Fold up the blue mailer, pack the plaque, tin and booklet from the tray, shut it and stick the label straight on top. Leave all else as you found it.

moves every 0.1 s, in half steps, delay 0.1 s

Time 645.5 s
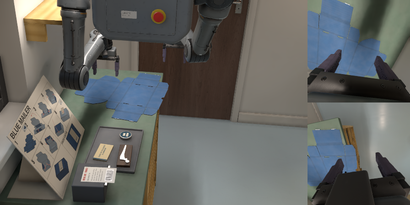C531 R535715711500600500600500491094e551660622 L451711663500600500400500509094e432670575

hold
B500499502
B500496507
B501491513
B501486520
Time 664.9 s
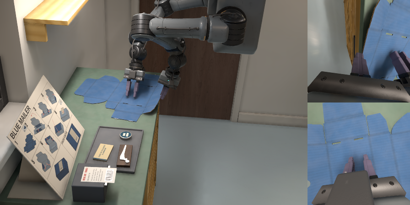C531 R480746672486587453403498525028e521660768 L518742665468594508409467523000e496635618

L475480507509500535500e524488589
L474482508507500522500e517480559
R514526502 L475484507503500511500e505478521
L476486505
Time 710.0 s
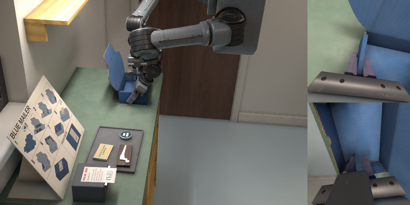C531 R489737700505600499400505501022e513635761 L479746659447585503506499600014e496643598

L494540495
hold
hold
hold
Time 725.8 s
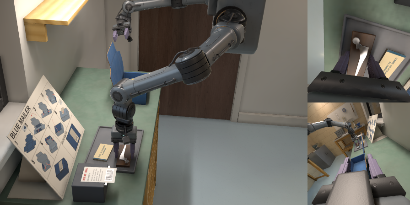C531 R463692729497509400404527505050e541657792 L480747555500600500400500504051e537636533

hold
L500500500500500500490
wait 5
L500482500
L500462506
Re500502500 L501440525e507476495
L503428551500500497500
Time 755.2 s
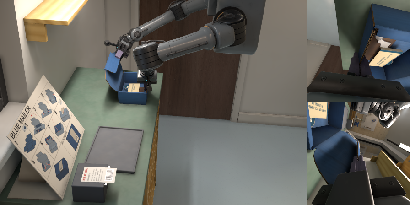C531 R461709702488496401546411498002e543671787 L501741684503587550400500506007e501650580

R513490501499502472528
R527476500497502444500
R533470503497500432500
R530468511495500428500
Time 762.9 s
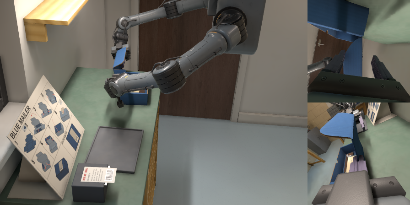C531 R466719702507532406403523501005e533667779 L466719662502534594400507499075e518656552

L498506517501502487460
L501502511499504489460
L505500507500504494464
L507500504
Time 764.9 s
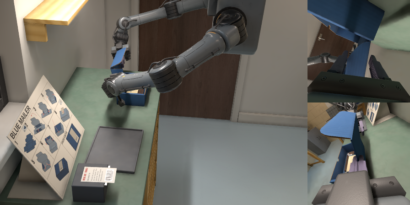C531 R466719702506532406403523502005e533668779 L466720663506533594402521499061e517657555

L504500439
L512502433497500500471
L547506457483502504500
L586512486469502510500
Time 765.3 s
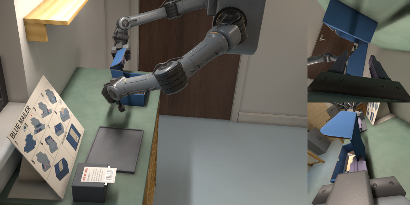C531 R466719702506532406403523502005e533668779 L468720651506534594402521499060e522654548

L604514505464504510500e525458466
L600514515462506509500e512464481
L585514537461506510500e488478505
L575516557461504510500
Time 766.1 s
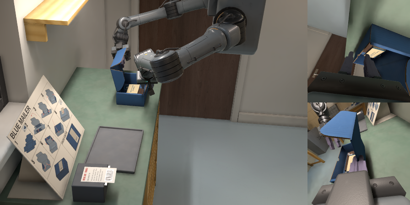C531 R466719702506532406403523501005e533668779 L501726666502579562400504497032e514645554

L501530555485502505500e453502587
L499540534496500502500e483522546
L500544524
R500500500500500500535 L500542524500500500469
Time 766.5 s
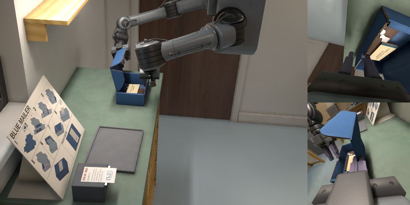C531 R466719702506533406403523502005e533668779 L502732678499586550400500499032e502646573

L500534518
R500500497500498500540 L501524511
R499500489500496503540 L500512506
R498502485502494504540
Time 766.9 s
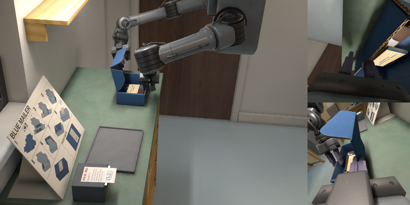C531 R466719702507532406403523501005e533667779 L502740683499586550400500499025e502652578

R499504501501496501540
R501502520500498500527
R503500538
R504498549
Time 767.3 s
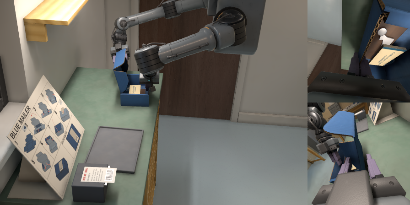C531 R466720702509533406402522498045e531666778 L502741683499587550400500499007e502652579

R503498559
R499494567503500503493
R488458549522498514500
R477422525542494525500
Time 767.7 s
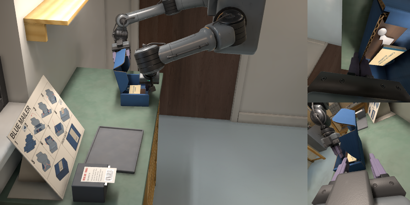C531 R466719715509534406402521498060e531661781 L502741683499587550400500499007e502652579

R475406504551492524500
R479412484552492514500e479414502
R488426457552492502500e452400470
R495442434553490492500e431388430
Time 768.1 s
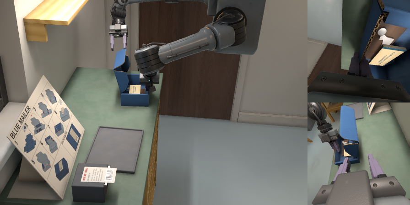C531 R462700716505565425400506498053e531646787 L502741683499586550400500499007e502652579

R500464416554490485500e419386389
R501482409554492482500e423390352
R504496412550494483500e439404332
R503506425543496485500e460430329
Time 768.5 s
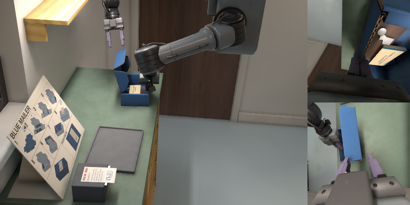C531 R461692699518589458402517495053e514621764 L502741683500586550400500499007e502652579

R501506445531496490500e480456364
R501502466518496495500e494476411
R501502487510498498500
R501502496
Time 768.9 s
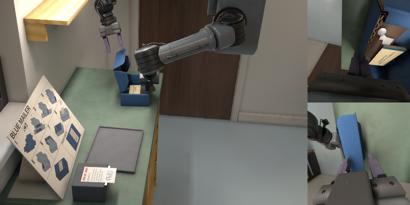C531 R461692687526595481403526498053e509610734 L502741683499587550400500499007e502652579

hold
R500500500
R500500497
R502502486500500503500e501494499
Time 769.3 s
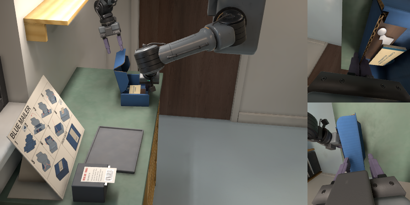C531 R461692686526595483404526498053e509610733 L502741683499587550400500499007e502652579

R506504476502502504500e504488501
R509518481500502503500
R512534489
R511536497
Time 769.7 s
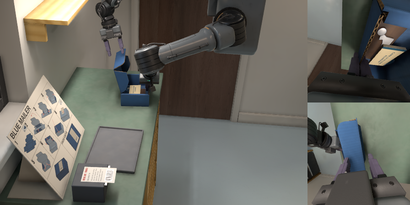C531 R463695682524596483403524499053e509609733 L502741683499587550400500499007e502652579

R510528498500500500490
R510522498
R511518499500500503483
R518516500499500507500
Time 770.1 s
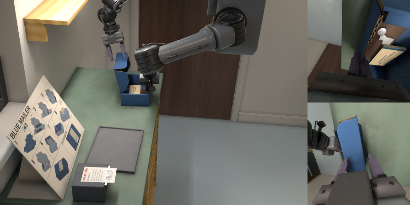C531 R465701682524596483403524499053e508613735 L502741683499587550400500499007e502652579

R527512500499500510480
R534510501501500514500
R540512501501500517500
R540514501500500518500
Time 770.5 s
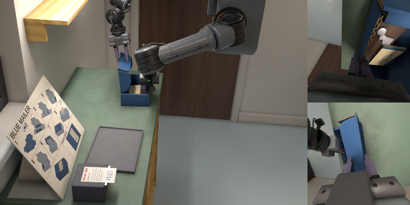C531 R471703682515597483401515499034e510613745 L502741683499586550400500499007e502652579

R538518499498500520500
R533518500499500516500e510500536
R524518500499500510500
R511512499499500507500
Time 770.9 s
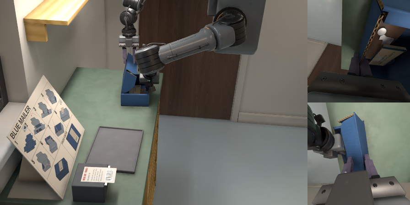C531 R479705682502598483400502499035e512613755 L502741683499586550400500499007e502652578

hold
R500506500500500500500
hold
L500500500500500500523
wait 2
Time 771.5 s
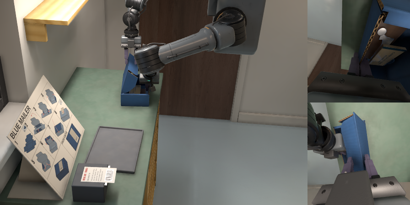C531 R480706682501598483400500499035e513613756 L502741683499586550400500499007e502652579

hold
hold
hold
L500498497
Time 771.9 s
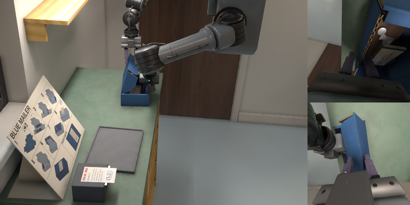C531 R480706682501598483400500499035e513613756 L502741683499586550400500499030e502652579

R497506500 L501488487
L502474474
L503454452
R500508500 L508440432497500500500e519450437
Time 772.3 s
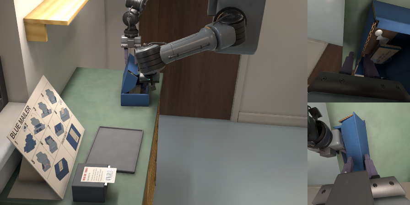C531 R480706682501598483400501499035e513613756 L503736679499586550400500499030e503650575

R507512501500500503500 L517446413493500499500e528446428
R516518501500500506500 L522460401490500499500e539456424
R524526500502500513500 L516470396487500499500e544462427
R528532501504500520490 L502474394487502499500e550462429
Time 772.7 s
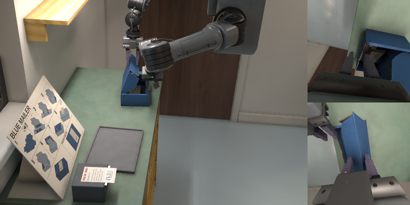C531 R482707682497598483400497499036e513614757 L506725659499589545400500498030e509640559

R530536500504500528497 L486478390487502499500
R530540500505502534500 L476478389486500501500
R526542502506502535500 L468482398485496513500
R523540502508502536490 L460488407484494529500
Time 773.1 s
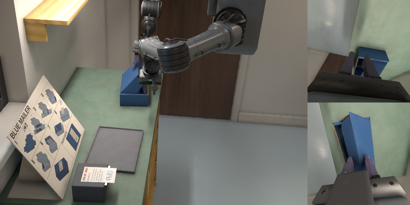C531 R489714682475596487403475499035e513615758 L502720635497593536400498498030e521633544

R523540502506502535500 L455496416484492545500
R518538500506502535500e480524444 L448500426482490559500e559506462
R514534502505502534500e480526433 L447502430482488565500
R510530501504502531500e484530431 L449500435483488563500
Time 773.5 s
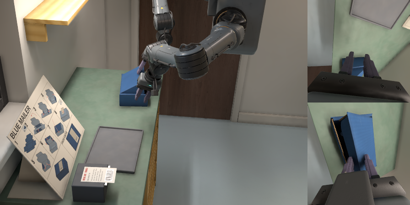C531 R493722682450586491414450499030e509620749 L492719618461589524408461495030e535633533

R506522500502502521507e489526447 L463502448485490549500e572534468
R503512500501500511500 L474500463490492534500e558526477
R500508503502500507500 L476500473493494529500e545522486
R501510501502502507500 L477500474493496526500e532520491
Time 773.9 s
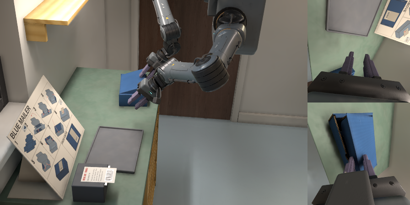C531 R495726682438578493422438499027e507625739 L484719608432573513426433494030e550638526

R501510501502502507516 L479500473493496526500e518526498
R500506500503502503500 L477500469493494526500e509534502
R503504500503502497500 L478502464493494529500
R503502500505504494500 L477502463492496530500
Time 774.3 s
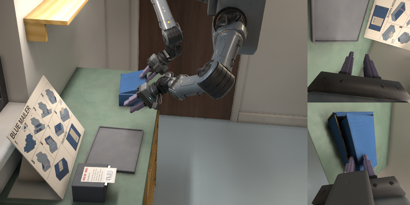C531 R495727682435576495424435499030e506627733 L479719601420559506440420496030e555644526

R500502500505504494500e500486482 L478502461492494530500
R501502499504502487505 L482500449493494529500e500534508
R504500501503502476500 L489502423494496527500
R507500501501500466504 L499504400496498526500
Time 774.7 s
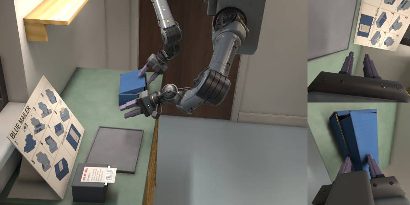C531 R495727682442581499419442499048e506625732 L475720590409541500459409499030e553652528

R508502500501500460500 L509504389498500520500
R510502498499500459500 L513504387499500516500
R510504498499500459500e506496532 L514504386501500514500
R510510501499500459500e504498522 L516506387501502511500
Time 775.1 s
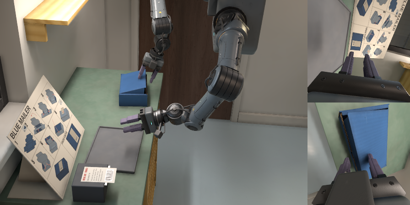C531 R497728682468595500405468499052e508623743 L477720566404527500473404500030e563646524

R508514500499500462500e502508515 L515506385501502511500
R507516501501500466500 L515506385499500513500
R506516500500500473500 L517504386499500513500
R503518500499500483500 L516502387501500514500
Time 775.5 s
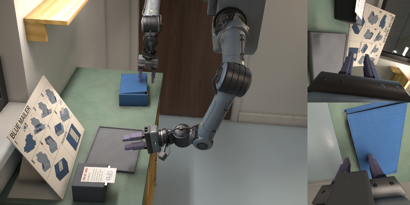C531 R499730682495600500400495499052e508624746 L480722540402518501482402500030e568641522

R503520500 L514506389499500513500
R501516501 L513506399501500511500
L511504416500500508500
R496492502501500499460 L508504437499500507500
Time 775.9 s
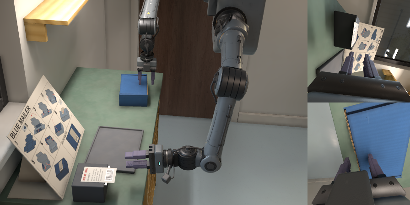C531 R499733682500600499400500499052e508627746 L483722517400508502492400500030e567645523

R486460504501500499460 L505502459
R462432506500500500460 L503500479500498503500
R434424513 L500500492
R419430515e507454501
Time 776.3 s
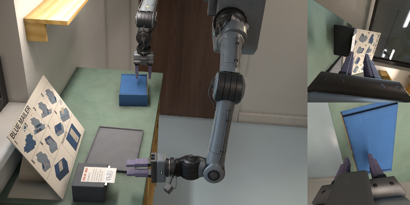C531 R493723683500600500400500499047e509622747 L485723509400505502495400500030e566650524

R420440514500500500461e505460494
R435454512e504472493
R458470508e502482491
R478482504
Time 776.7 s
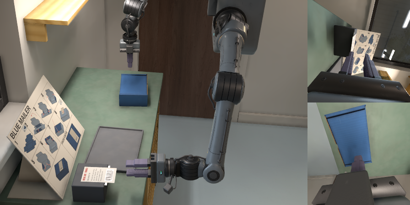C531 R477711687501600500400501499000e510614747 L484723509400505502495400500030e565650524

hold
R497500500
hold
R500500500
L497504500
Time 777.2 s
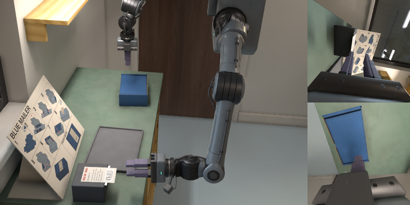C531 R476709687501600500400501499000e510612746 L484723509400505502495400500030e565650524

L493512502500500503500
L486522504500500506500
L479534505500500508500e493560520
L475532504499498507500e502558518
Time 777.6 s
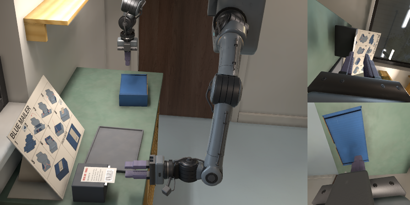C531 R476709687500600500400500499000e510612746 L483725509400503502497400500030e564654526

L473518500500498503500e503532511
L466504499e497512506
L463500499
L472500501
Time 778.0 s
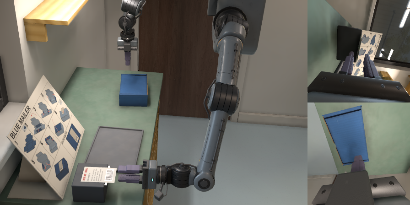C531 R476709687500600500400500499000e510612746 L476729509400500501500400500030e564663529

L486500501
hold
hold
L500498500500500500470
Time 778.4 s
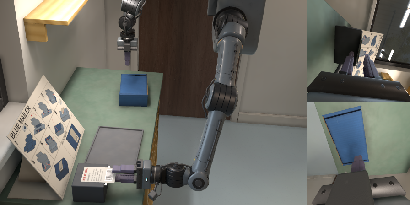C531 R476709687500600500400500499000e510612746 L472730510400500501500400500030e562663529

hold
L500500500
hold
hold
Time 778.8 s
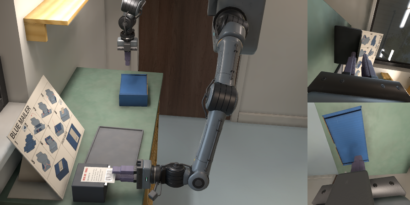C531 R476709687500600500400500499000e510612746 L472729510400500501500400500020e562663529

hold
hold
hold
L503488500
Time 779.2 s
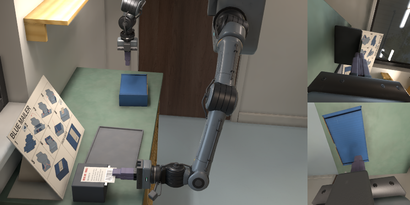C531 R476709687500600500400500499000e510612746 L472730510400500501500400500000e562663529

L504474504
L508462518
L508456536
L508460566
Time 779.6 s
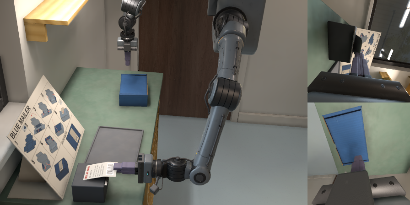C531 R476709687500600500400500499000e510612746 L473724511400500501500400500000e564657526

L506470592501500499500
L510482606500500497500
L511490607
L513496608500500500500
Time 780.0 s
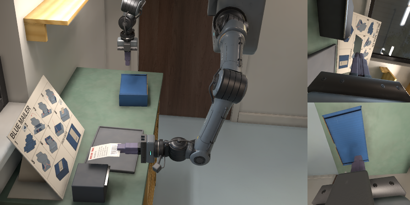C531 R476709687500600500400500499000e510612746 L475717533400502500498400500000e566648523

L514500610
L515502608501500499500
L515502608
L515500608
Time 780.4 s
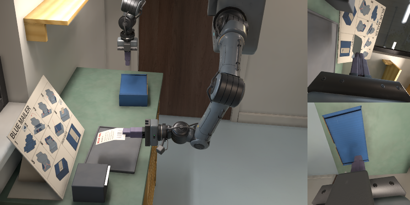C531 R476709687500600500400500499000e510612746 L479717557400503500497400500000e565652525

L515502608499500499500e502558518
L515502608e514568523
L517502610501500499500e519576530
L514500610501500499500e525584538
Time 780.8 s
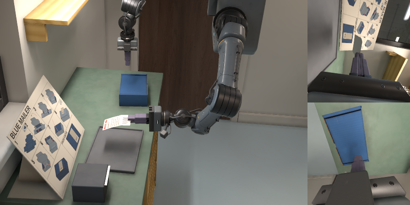C531 R476709687500600500400500499000e510612746 L482717581400504499496400500000e565665529

L515500608e535590548
L515500608e543592560
L515500608499500499500e550592573
L515500608e558590585
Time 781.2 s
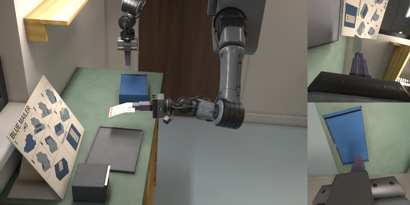C531 R476709687500600500400500499000e510612746 L486717605400505499495400500000e573685540

L517502610501500499500e566586597
L517502610e569576608
L515502608499500499500e555562612
L515500605499500499500
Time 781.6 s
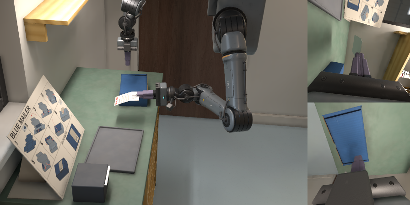C531 R476709687501600500400501499000e510612746 L489718630400506498494400500000e587704562

L515500608501500499500
L514500610e527532613
L513502608e528522615
L510506606500500497500e510514606
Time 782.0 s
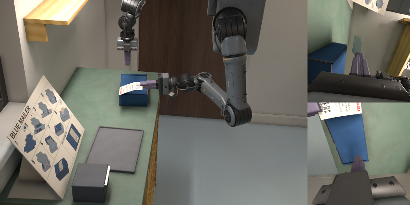C531 R476709687500600500400500499000e510612746 L493718654400507498493400500000e593713586

L504508600
L499508588
L499510569
L499506545
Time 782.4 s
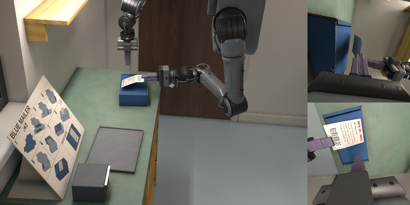C531 R476709687500600500400500499000e510612746 L493719673400508497492400500000e594715608

R500500500 L500504527
L499502513
hold
hold
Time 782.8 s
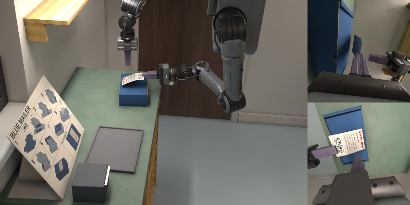C531 R476709687500600500400500499000e510612746 L493720680400508498492400500000e594715615

hold
hold
R497518494 L501506501500498497500
R494536486 L502514504e513496515
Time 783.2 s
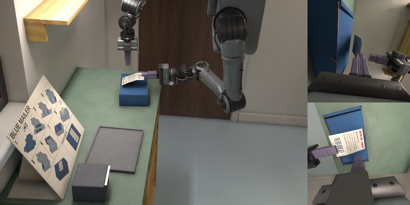C531 R475710687500600500400500499000e510612746 L493720680400508498492400500000e594715615

R493556478 L503520506499498499500e524494521
R490570472 L505524507500496500500e518494522
R490570472 L504524504
R490558478 L501520501
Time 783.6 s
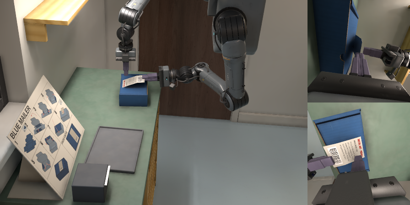C531 R474723682501600500400501499000e508620740 L494725681401509495491400500000e597714619

R494540486 L501520499
R498526496 L501518501
R500518503 L501510501
R501516501 L500504500499500499512
